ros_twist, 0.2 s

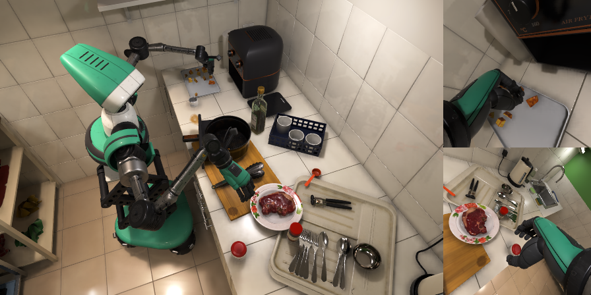R 391 -532 263, -1 0 -100, 55 -84 0, 54, tips 15 12 124, 21 81 126, 4 81 126, -12 82 122, -27 84 109. L 601 396 89, -1 0 -100, -61 -79 0, 0, tips 15 -41 125, 24 -51 126, 7 -52 126, -10 -40 66, -21 -39 59. Base. Camera 170 -998 1123, 20 60 -77, 93 -36 -4

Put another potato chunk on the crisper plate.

right_twist: {linear: {x: 0.000, y: 0.000, z: 0.000}, angular: {x: 0.00, y: 0.00, z: 0.00}}
right_gripper: {position: 0.054}
right_thumb: {thumb_x: 0.000, thumb_y: 0.000, thumb_z: 0.000}
right_index: {index_x: 0.000, index_y: 0.000, index_z: 0.000}
right_middle: {middle_x: 0.000, middle_y: 0.000, middle_z: 0.000}
right_ring: {ring_x: 0.000, ring_y: 0.000, ring_z: 0.000}
right_little: {little_x: 0.000, little_y: 0.000, little_z: 0.000}
left_twist: {linear: {x: -0.015, y: 0.035, z: -0.005}, angular: {x: 0.00, y: 0.00, z: -0.26}}
left_gripper: {position: 0.011}
left_thumb: {thumb_x: 0.000, thumb_y: 0.055, thumb_z: 0.006}
left_index: {index_x: 0.011, index_y: -0.059, index_z: 0.006}
left_middle: {middle_x: 0.000, middle_y: -0.056, middle_z: 0.006}
left_ring: {ring_x: 0.000, ring_y: 0.000, ring_z: 0.000}
left_little: {little_x: 0.000, little_y: 0.000, little_z: 0.000}
cmd_vel: {linear: {x: 0.000, y: 0.000}, angular: {z: 0.00}}
